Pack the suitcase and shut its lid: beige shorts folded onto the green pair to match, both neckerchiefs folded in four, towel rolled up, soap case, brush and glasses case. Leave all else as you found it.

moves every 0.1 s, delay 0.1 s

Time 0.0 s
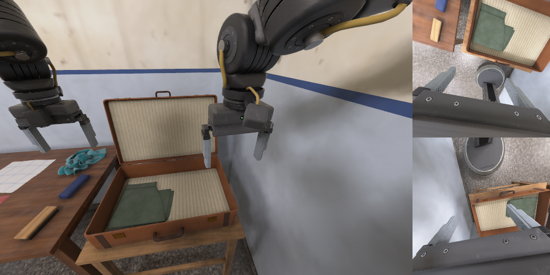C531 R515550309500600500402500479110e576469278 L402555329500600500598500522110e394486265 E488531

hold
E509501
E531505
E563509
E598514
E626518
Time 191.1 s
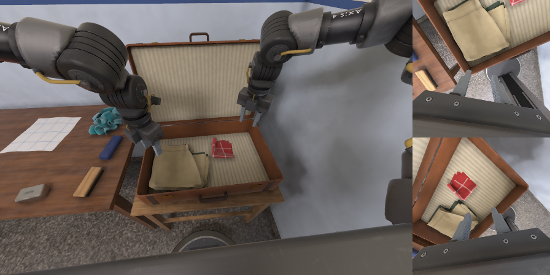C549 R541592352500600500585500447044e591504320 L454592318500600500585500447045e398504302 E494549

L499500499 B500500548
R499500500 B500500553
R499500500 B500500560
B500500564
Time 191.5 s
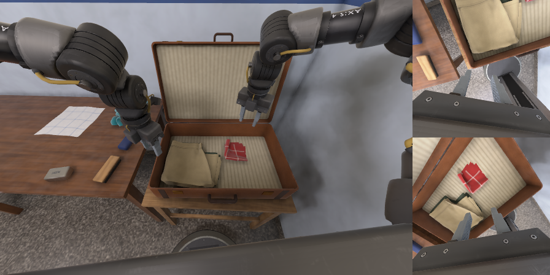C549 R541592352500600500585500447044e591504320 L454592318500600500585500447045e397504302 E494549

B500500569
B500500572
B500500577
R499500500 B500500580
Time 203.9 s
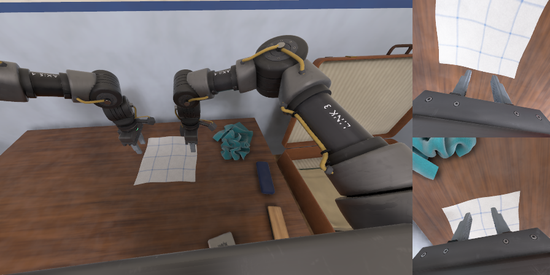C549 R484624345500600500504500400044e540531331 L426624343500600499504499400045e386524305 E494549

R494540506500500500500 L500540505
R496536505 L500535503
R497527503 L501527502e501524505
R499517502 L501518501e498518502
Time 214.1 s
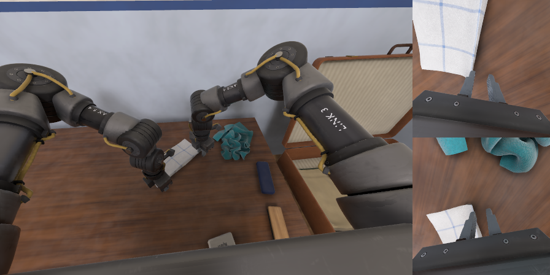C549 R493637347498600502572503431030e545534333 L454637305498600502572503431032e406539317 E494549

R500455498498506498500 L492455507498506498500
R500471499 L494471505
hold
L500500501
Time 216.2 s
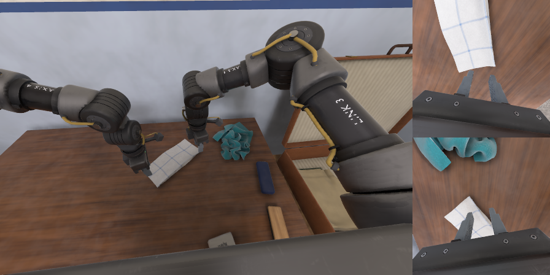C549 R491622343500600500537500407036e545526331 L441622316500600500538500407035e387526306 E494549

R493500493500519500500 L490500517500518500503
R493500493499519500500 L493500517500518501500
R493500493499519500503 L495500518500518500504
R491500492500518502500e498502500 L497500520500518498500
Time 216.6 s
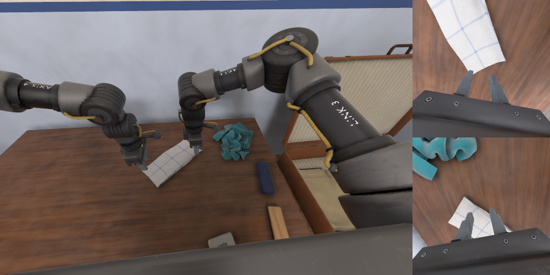C549 R488622340500600500510500401036e543528332 L436622322500600499513499401038e385527305 E494549

R490500492502517504503 L499500522500518496500
R489500491502517505500 L501501525499518495500e503500502
R489502489502517505500 L504501527498518495500
R489503489502517505500 L506502529498518495500
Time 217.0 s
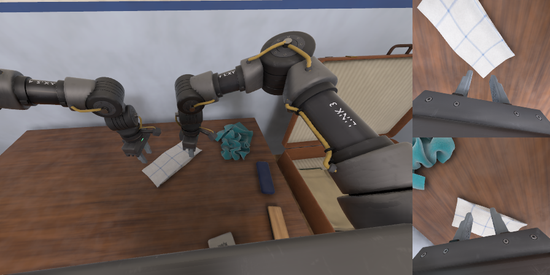C549 R484623337496600502485502401040e543529332 L436623331505600498487498401039e385527305 E494549

R488503489502517506500 L507503529499518495503
R487504489502517506503 L508504527499518495500
R486504490502517506500 L509505526499518495504
R485506491501517505500 L511505523498518495500
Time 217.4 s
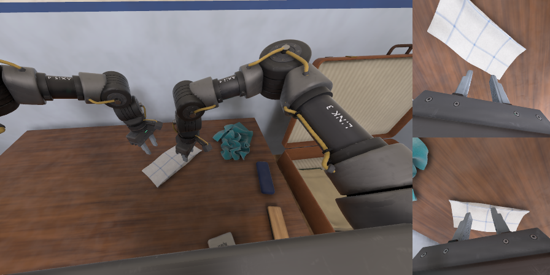C549 R479624333489599507461503408043e543533332 L438624343511599493463498407042e390529309 E494549

R485506492501517505500 L512506520498518494500
R485507494502517505500 L513507514499517495500
R484510496502515505500 L514510508499515495500
R483519505501509503500e484516497 L516519497500510497500
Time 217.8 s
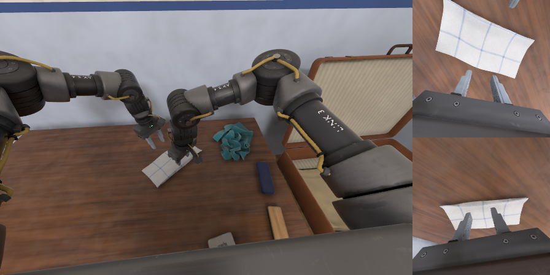C549 R473626329485598512440501420043e539537332 L443627351516598487440499420043e399531313 E494549

R482528512e482519496 L518529489500504499500
R483530516 L517531485
R487525513 L513525487
R494515509 L508514491
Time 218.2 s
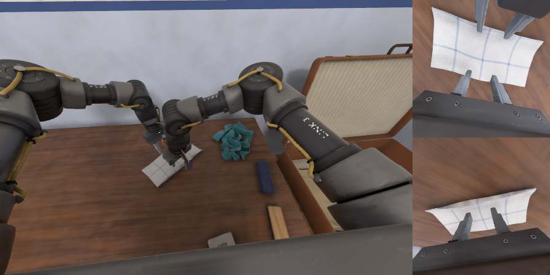C549 R466636333483598514434500425043e533544331 L450636348517597485433500425043e403538316 E494549

hold
hold
R500499499501500500500
hold
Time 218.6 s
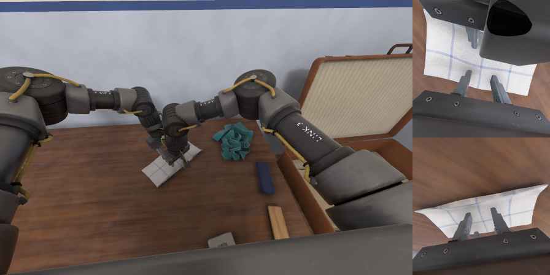C549 R464640335483598514434500425043e531548330 L452639346517597485434500425043e403541316 E494549

hold
hold
hold
R501500501 L500500500
hold
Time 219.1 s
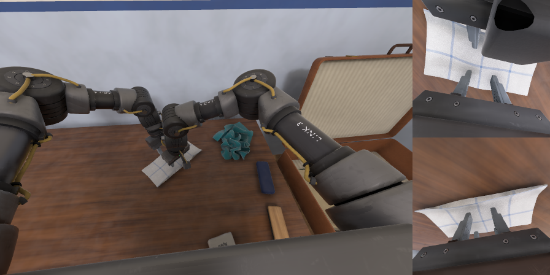C549 R464639335483597515434500425043e531547330 L451639346517597485434500425043e403541316 E494549

hold
hold
R500503500500500500503 L501503500500500500503
R501507500 L501507501
R501509501 L501509501e504502502
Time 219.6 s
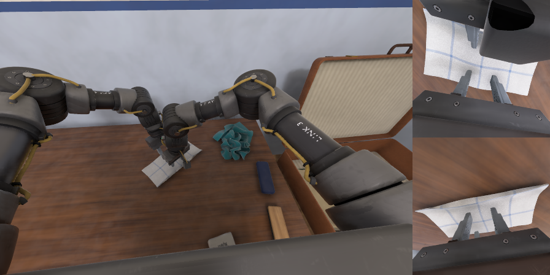C549 R464640335483597515434500425043e531548330 L452640346517597485434500425043e403541316 E494549

R501509501 L500509501e504502502
R500508500 L501508500e502505501
R500508499 L501508499e500506501
R500506500 L500506500
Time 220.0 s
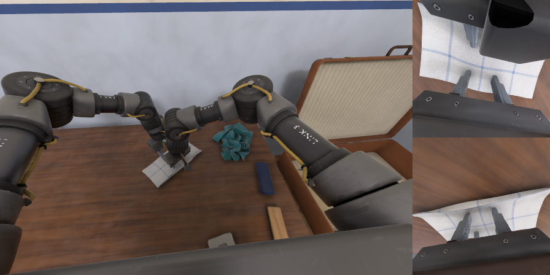C549 R464645336483597515434500425046e531551330 L452645346517597485434500425046e404544317 E494549

L500505500
hold
R500504500500500500494 L500505500500500500493
hold
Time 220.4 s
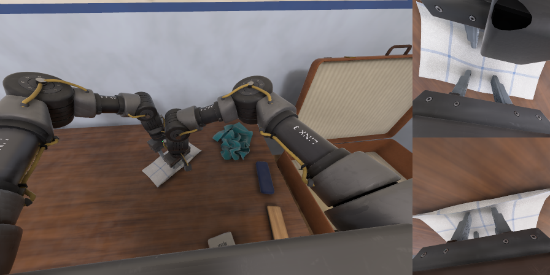C549 R464645336483597515434500425046e531551331 L452645347517598485434500425046e404544318 E494549

R500504501499500500494
hold
hold
hold
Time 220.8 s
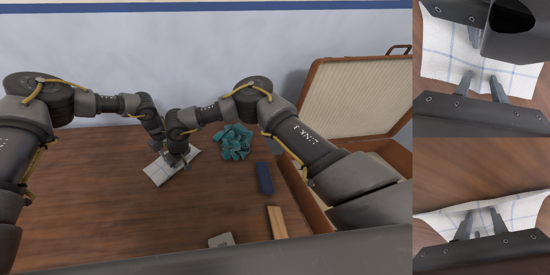C549 R464645336483597515434500425040e531551331 L452645347516598486434500425040e404544318 E494549

R500504501500500500494 L500505500499500499494
hold
R500504500
L500505500500500500500
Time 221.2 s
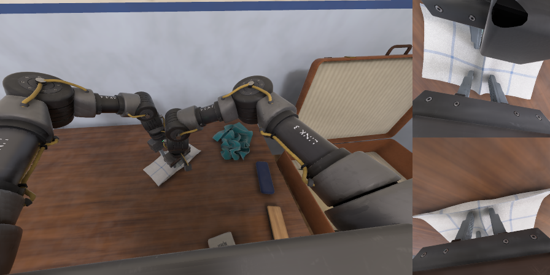C549 R464645336483597515434500425035e531551331 L452645347517597485434500425034e404544318 E494549

R500504500500500500493 L500505500500500500494
hold
hold
hold
R500504501499500499495 L499505500500500500494
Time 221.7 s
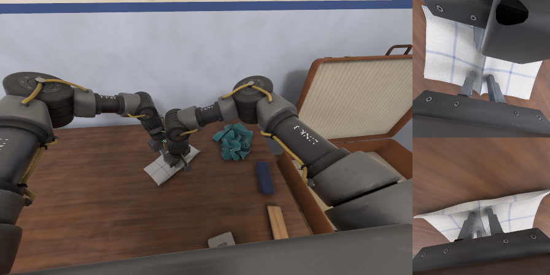C549 R464645336483597516434500425028e531551331 L452645347517597485434500425028e404544318 E494549

hold
hold
R501504501500500500500
R501504501500500500493 L499505500499500500494
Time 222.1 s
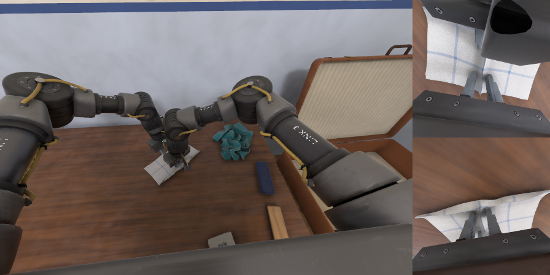C549 R464645336483597515434500425023e531551331 L452645347517597485434500425023e404544318 E494549

hold
R500504500 L500505501500500500500
hold
R500505500500500500494 L499505500500500500494
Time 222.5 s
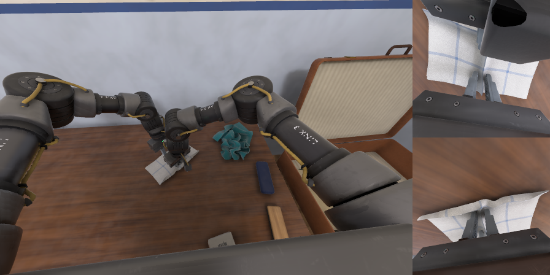C549 R464645336483597515434500425017e531551331 L452645347517597485434500425017e404544318 E494549

hold
hold
hold
R501505500499500499496 L499505500500500500496
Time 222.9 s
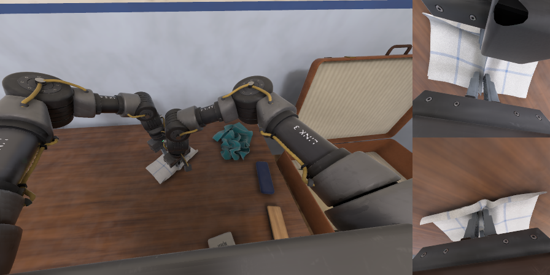C549 R464645336483597516434500425012e531552331 L452645347517597485434500425012e404544318 E494549

hold
hold
hold
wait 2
L499506501
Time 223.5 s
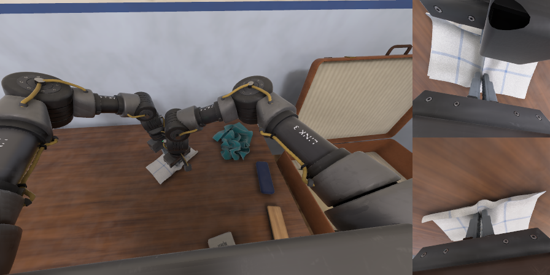C549 R464645336483597515434500425006e531551331 L452645347517597485433501425006e404544318 E494549

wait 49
R501498501 L499499501
R501490501 L499491501
R500478501500500500495 L500478501500499500495
R500468499 L501468499
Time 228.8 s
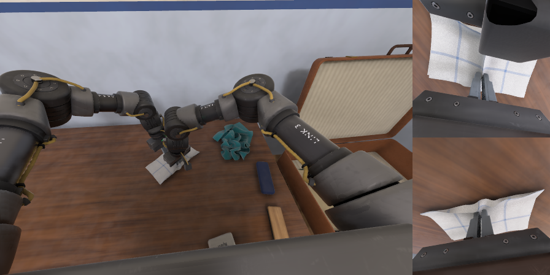C549 R465642335483597515434500425005e531550330 L452642346517597485434500425005e404543316 E494549

R500463498500498500500 L501463499500498500500
R501463499500496500500e506472500 L501463499500496500500
R502464501500494500500e507470499 L501464500499494500500
R504464503500493500500 L501464499499493500500
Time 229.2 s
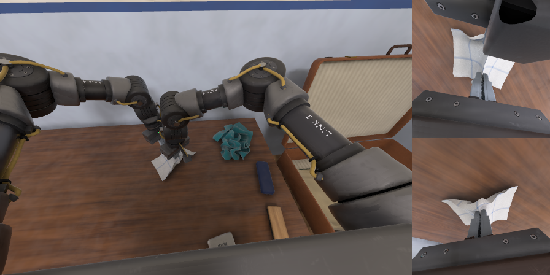C549 R465627336483597515437500423002e533541331 L452627346518597486437500422003e401534315 E494549

R505464503500492500500 L502464499500493500500
R507466503500492500500 L504465498500492500500e497478493
R508470502500490500500 L505470498500490500500e498482494
R509475502499488500500 L505475498500488500500e496486494
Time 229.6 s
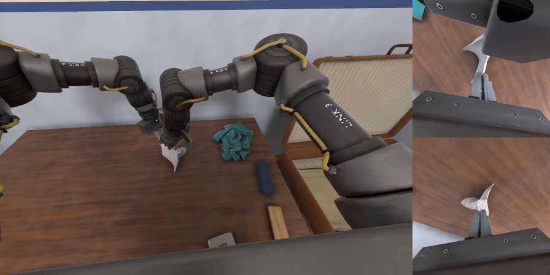C549 R467613337481597513445500416002e538529330 L453613346519597488446500416003e399525312 E494549

R512478503499485500500 L508479497499486500500
R515480504500483500500 L512480497499483500500
R520481504500481500500 L517481496500481500500
R524482503500481500500 L522482495500481500500
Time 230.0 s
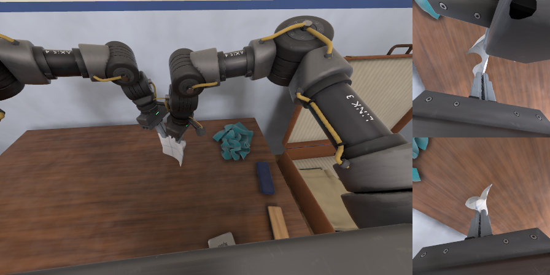C549 R472604338479597508465500406002e546523330 L457604345521597492465500406003e398520310 E494549

R528483504500481499500 L526483494500481500500
R530485505500481499500e531486498 L529485493500482500500
R533488506500481500500e533487497 L532487493500481500500
R535490505500482500500 L533490492500482500500
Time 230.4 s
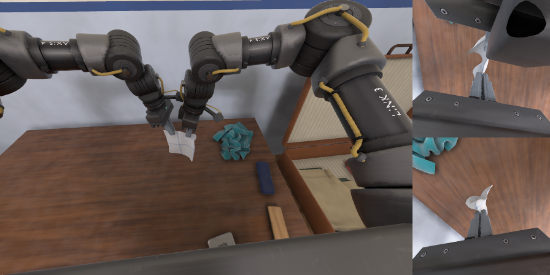C549 R483597340478597502491500400002e557517330 L467597342522597498490500400003e400518310 E494549

R531493504500485500500 L529493493500485500500
R524496504499489500500 L522496494500489499500
R512499502500494499500 L511499497500493499500
R503500501500498499500
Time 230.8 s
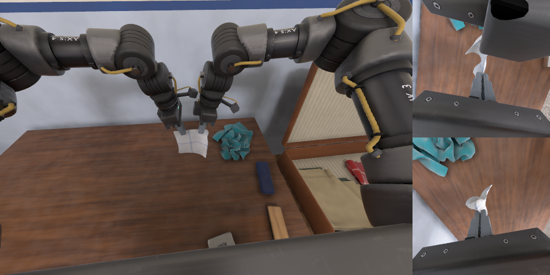C549 R494594342477597497510500401002e568514330 L478594340522597502510500400003e406517312 E494549

hold
hold
R501500500
L501500500
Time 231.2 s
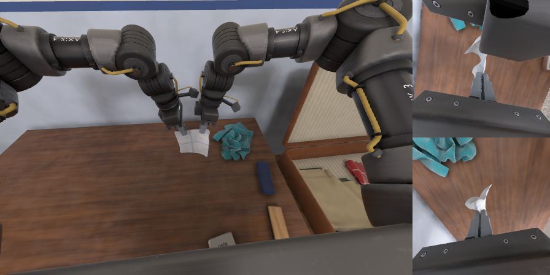C549 R495595342478597498511500401002e570514329 L478595340523597503511500401003e407517312 E494549

hold
R500500500 L500500501
hold
R501500500
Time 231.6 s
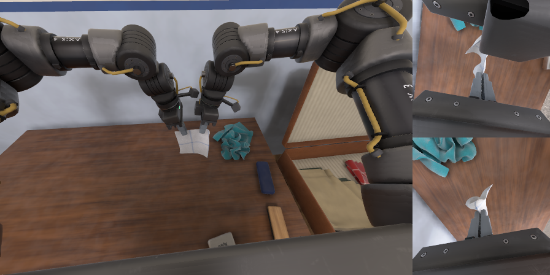C549 R495595342478597498511500401002e570514329 L478595340523597503511500401003e407517312 E494549

hold
hold
hold
hold
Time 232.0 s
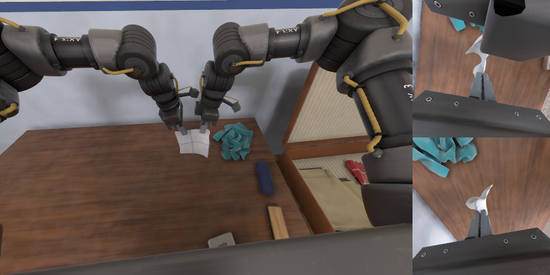C549 R495595342478597498511500401002e570514329 L478595340523597503511500401003e407517312 E494549

R500500500
hold
hold
hold
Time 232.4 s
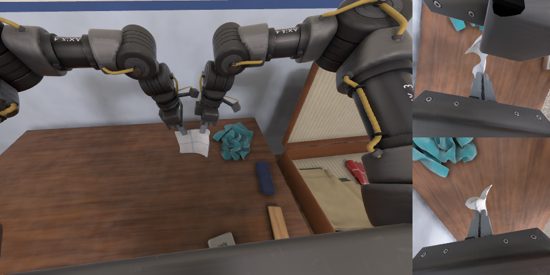C549 R495595342478597498511500401002e570514329 L478595340523597503511500401003e407517312 E494549

B499500503
B496500508
B493500516
B489500523
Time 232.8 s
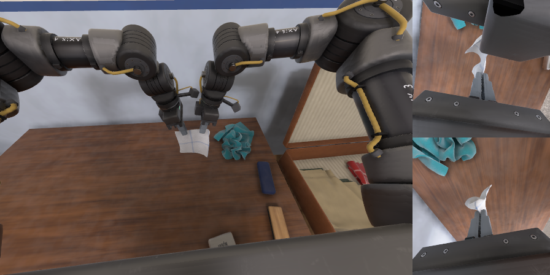C549 R495595342478597497511500401002e570514329 L478595340523597502511500401003e408517313 E494549

B486500531
R499499499 B483499537
R499499499 B480499544
R499500499500499500500 L499500499 B477499549
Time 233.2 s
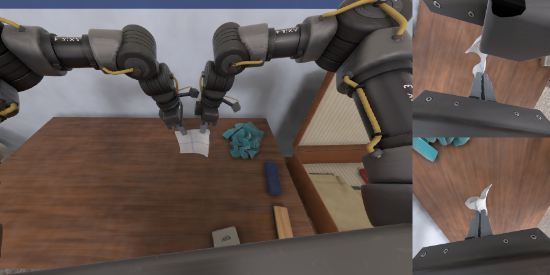C549 R495595342478597497511500401002e571514329 L478595340523597503511500401003e409517315 E494549

B474499555
B471498561
R499499499 L499499499 B468498567
B467498570
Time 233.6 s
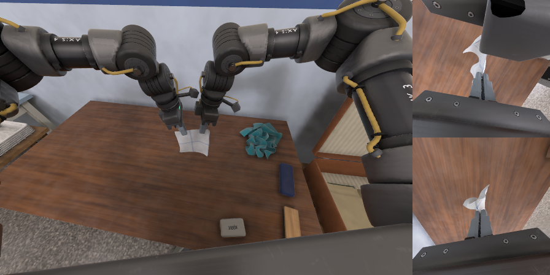C549 R495595342478597497511500401002e572514329 L478595340523597503511500401003e409517316 E494549

B465498574
B463497579
B462497582
B461497583
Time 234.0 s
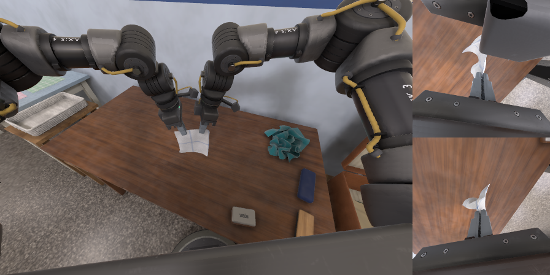C549 R494595342478597497511500401002e572514329 L478595340523597503511500401003e410517317 E494549

B460497584
B459497587
B459496587
B458496589
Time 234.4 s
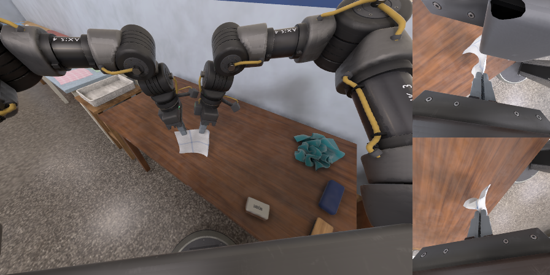C549 R495595342478597497511500401002e573514329 L478595340523597503511500401003e410517317 E494549

B459496588
B460497584
B460497583
B462497581
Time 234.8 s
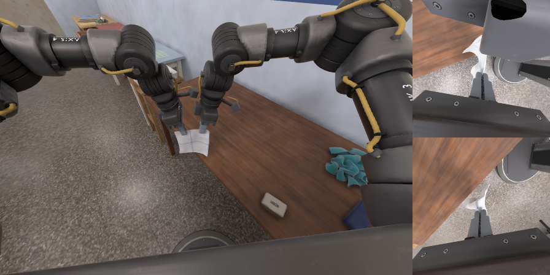C549 R495595342478598497511500401002e573514330 L478595340523597503511500401003e410517317 E494549

B463497581
B465497575
B466497571
B468497567
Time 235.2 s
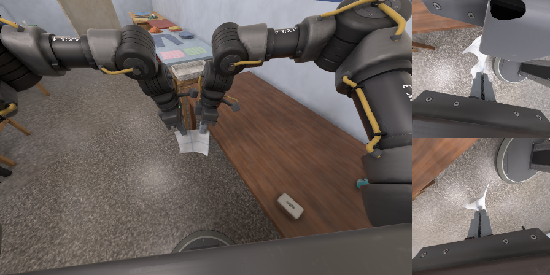C549 R495595342478598497511500401002e572514329 L478595340523597503511500401003e410517316 E494549

B470498562
B473498554
B476498550
R502500501 B479498546
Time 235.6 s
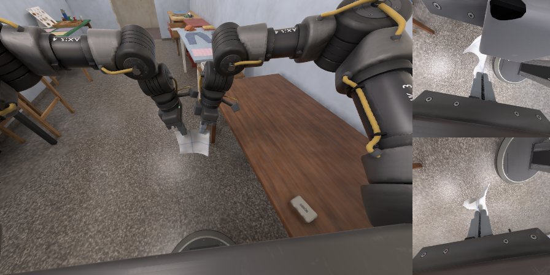C549 R495595342478597497511500401002e571514330 L478595340523597503511500401003e409517316 E494549

L501500500 B482498539
B485499532
B488499526
L501500501 B491499519
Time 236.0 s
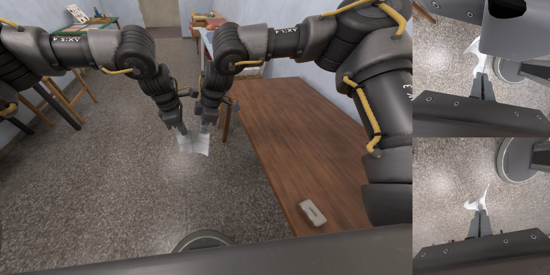C549 R495594342478597497511500401002e570514330 L478595340523597503511500401003e408517314 E494549

R501501501 B494499513
R501501501 L501500501
hold
hold
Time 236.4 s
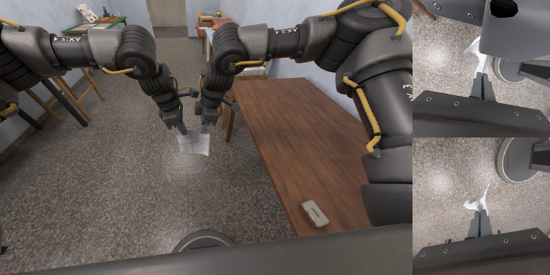C549 R495595342478597497511500401002e570514330 L478595340523597503511500401003e407517312 E494549

hold
R500499499
hold
hold
